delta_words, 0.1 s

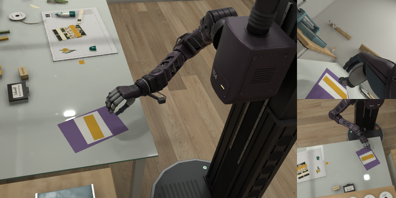R -41 835 821, -57 71 -41, -57 -71 -42, 24, tips 13 21 105, 18 57 105, 4 57 105, -11 58 102, -23 59 92. Camera 1664, 6 68 73, 100 -9 0

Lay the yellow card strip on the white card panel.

R right 14 up 14 away 11 tipnear 1 tipleft 2 open 36t500478499i500522500m500520500r500522500l500519499
